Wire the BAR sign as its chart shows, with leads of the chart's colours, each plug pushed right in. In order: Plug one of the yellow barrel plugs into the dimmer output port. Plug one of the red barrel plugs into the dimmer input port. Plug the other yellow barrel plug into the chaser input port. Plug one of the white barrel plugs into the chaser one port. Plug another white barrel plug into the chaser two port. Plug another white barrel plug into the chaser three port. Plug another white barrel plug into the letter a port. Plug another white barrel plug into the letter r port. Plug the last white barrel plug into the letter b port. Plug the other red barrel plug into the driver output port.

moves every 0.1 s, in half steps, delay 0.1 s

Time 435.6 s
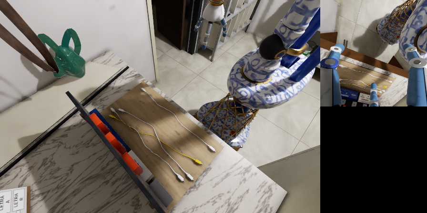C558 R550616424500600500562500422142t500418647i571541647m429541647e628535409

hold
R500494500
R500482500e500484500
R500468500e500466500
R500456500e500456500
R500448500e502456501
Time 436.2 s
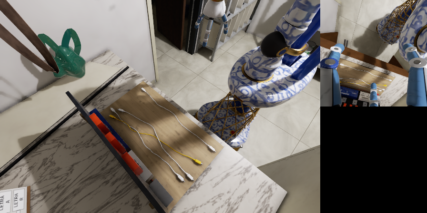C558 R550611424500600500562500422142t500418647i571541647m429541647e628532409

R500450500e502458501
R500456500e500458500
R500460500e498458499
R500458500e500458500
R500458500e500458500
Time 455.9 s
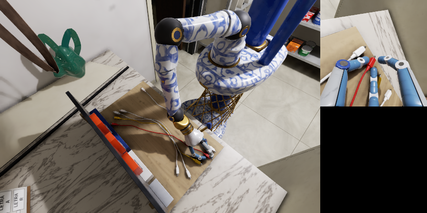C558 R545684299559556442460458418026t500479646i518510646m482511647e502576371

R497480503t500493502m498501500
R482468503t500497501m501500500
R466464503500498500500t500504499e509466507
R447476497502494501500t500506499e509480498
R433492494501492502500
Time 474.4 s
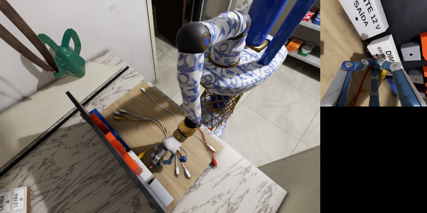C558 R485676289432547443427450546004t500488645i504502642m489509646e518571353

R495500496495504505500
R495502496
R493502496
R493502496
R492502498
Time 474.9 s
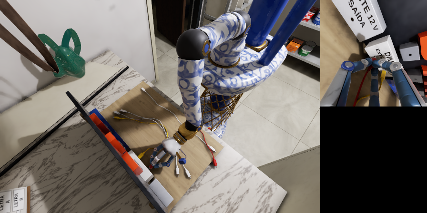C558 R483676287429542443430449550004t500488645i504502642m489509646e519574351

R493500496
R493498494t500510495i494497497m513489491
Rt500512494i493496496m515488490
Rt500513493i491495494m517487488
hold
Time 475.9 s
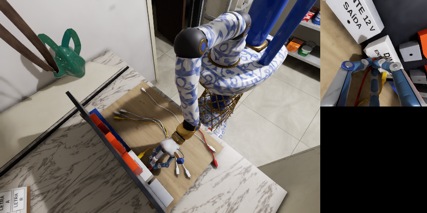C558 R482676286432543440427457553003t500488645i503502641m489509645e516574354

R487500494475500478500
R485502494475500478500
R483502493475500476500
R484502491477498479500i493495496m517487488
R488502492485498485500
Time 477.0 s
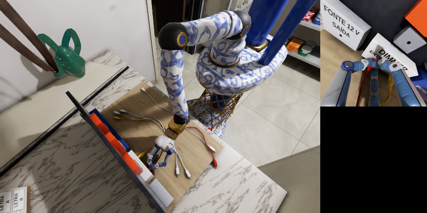C558 R480676286444542428420494560003t500488645i503502641m490509645e505577366

R500498500
R500498500
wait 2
Rt500507497i496498498m509493495
Rt500499500i499500500m501500500
R498500499i501500500m499500500
Rt500499500i502501500m499500500
Rt500498499i503502500m499500499
Rt500498499i503502500m498501499
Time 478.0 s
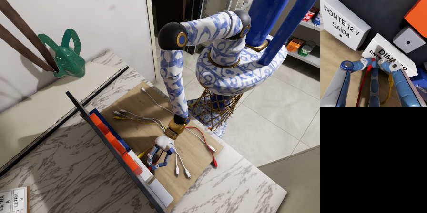C558 R480676286444541428420494560007t500486646i504502641m488510646e505577366

Rt500493500i510506502m493502500
Rt500494501i511506504m493502501
Ri510506504m496500501
Rt500498501i507504503
hold
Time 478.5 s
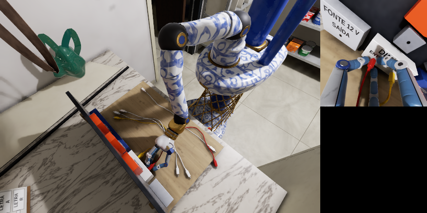C558 R480676286444541428420494560024t500479646i515509645m481512646e505577366

R501498502
R507494504m499500500
R512484508
R512474518502502501500
R507462535508504502500
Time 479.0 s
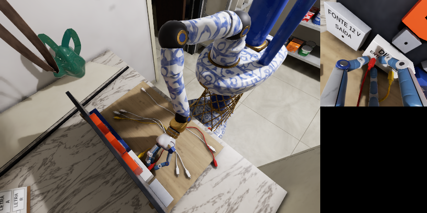C558 R482674288444541429420494560027t500478646i518511646m481511646e505576366

R492466552515508504500
R463482566526512505500
R442496573531516507500
R437500578533518507500
R436502580531520507500
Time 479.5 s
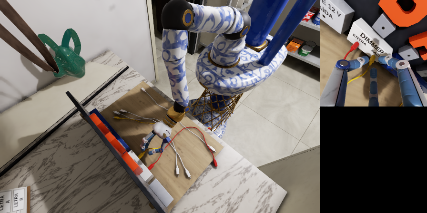C558 R474669304435551443427478564027t500478646i518511646m481511646e508563370

R436502580529522506500
R434502579526528505500
R434502579520532503500
R437504578512536501500
R440502574506538500500
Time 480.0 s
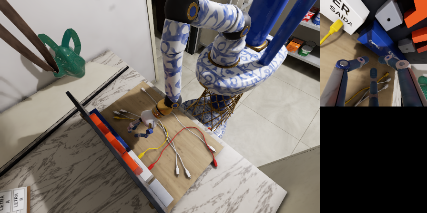C558 R456670326423558472444461573027t500478646i518511646m481511646e510557371

R443504569504540499500
R444506567502540501500
R450514561502536501500
R458526553502532501500
R469530537500526500500
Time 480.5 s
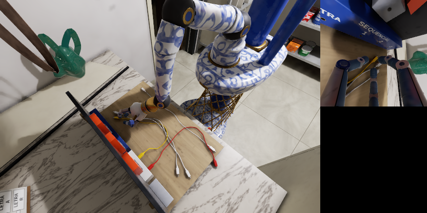C558 R442673345419559500471459587027t500478646i518511646m481511646e508560372

R479526523499518502500e484532500
R490516514499510502500
R496508505500504500500
hold
hold
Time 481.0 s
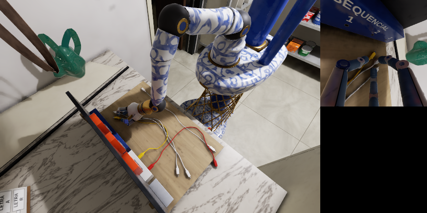C558 R438678349420559510481459589027t500478646i518511646m481511646e505566371

hold
R494500500499500496500
R483502501499500489500
R470506502499500483500
R464510502498500477500
R464516502498498477500
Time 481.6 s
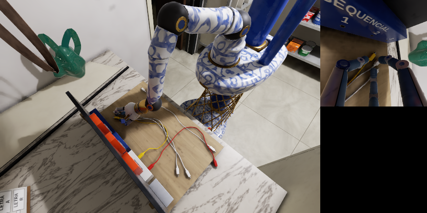C558 R435679350424564510479461590027t500478646i518511646m481511646e504566373

R468520502497498481500
R481522501
R491522502
R498514501498500499500
hold
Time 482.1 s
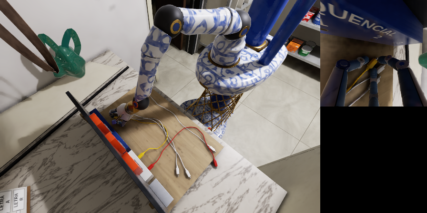C558 R428685350433574508473466590027t500478646i518511646m481511646e501569376

hold
Rm500500501
Rt500498501
hold
Rm500499500
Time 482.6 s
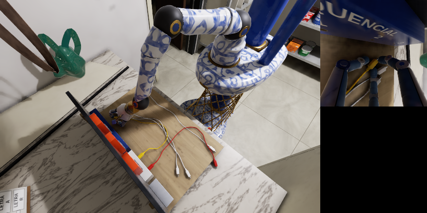C558 R428685350433574508473467590026t500479646i518511646m481511647e501570376

R501504502t500503501i497498501m504497500
R502506507502504501500t500509501i492495501m509495500
R501506511t500502500i497498499m504498499
R500506508t500509496i488493494m512493494
Rt500515492i481489488m519488488
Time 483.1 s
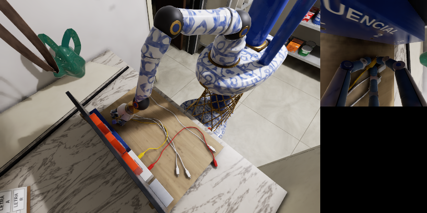C558 R428685350433574509475466591015t500485647i513508647m487508647e501570376

Rt500517492i481489489m520488488
R502500499
R505494495499498502500i488493492
R509484490500494508500
R515470485502490515500
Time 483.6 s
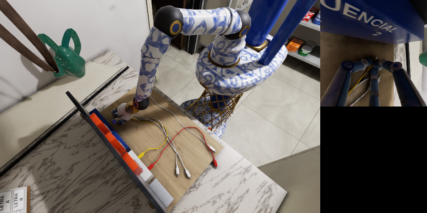C558 R429685351433573509475466591004t500488645i504503642m490508646e501569376

R520460481501484517500t500510495i494496497m514489491
R525456476503478519500t500509496i496497498m513490492
R528460473504474522500t500511494i494496496m515489490
R531470471505472520500t500513493i492495494m517488488
R532482474506470516500t500515492i490494493m518487487
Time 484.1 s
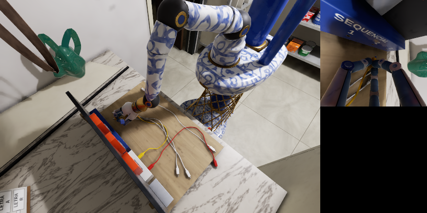C558 R434675345421561498466459585004t500487646i503502642m490509646e505563375

R532490476509468513500
R533496478509466511500
R533500478507466510500t500510495i495497496m514489491
R533500478508468508500t500511494i494496496m514488490
R534502476508468508500t500512494i492495495m516487489
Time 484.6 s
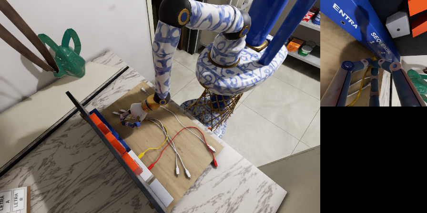C558 R443672338418552478449449569003t500488645i503502642m490509646e506561374

R533504470508466508500t500509496i496497498m513489492
R535508464510466509500t500511494i494496496m514488490
R533512457508468508500t500513493i492496494m516487488
R530518452506474508500t500510495i496498497m512489492
R525518455505478505500t500511495i495497497m513489491
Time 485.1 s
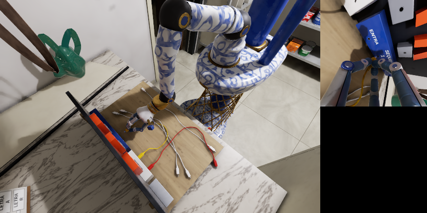C558 R452673328423549458436439546003t500487646i503502642m490509646e506563372

R519514464503486503500t500510495i496498497m512489492
R510510478502492501500
hold
hold
hold
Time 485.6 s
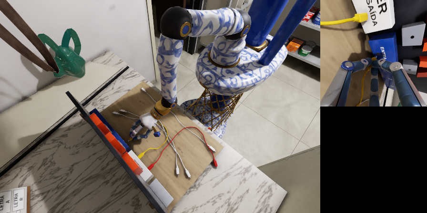C558 R456676320428548450433436537004t500487646i503502641m490509646e507567368

hold
R499500498501502498500
R495498495502504499500
R492496492505506497500
R490496491505508495500
R492498492504508495500
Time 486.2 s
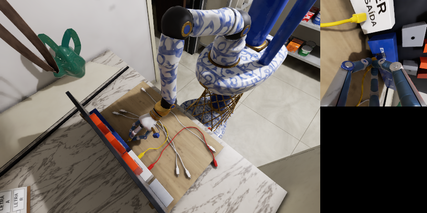C558 R455676319427550453432436537004t500487646i503502641m490509646e508566367

R496498493503506497500
R495500495
R493502496
R492502498
R492502498
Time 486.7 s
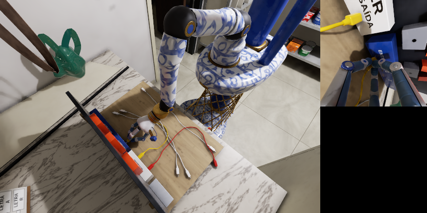C558 R453676317427553457432437539004t500487646i503502641m490509646e509565366

R493500496t500511494m513489491
R493498494t500513493i494497497m515488489
Rt500514492i492496495m517487487
R495500495t500515492m518486487
Ri492496495
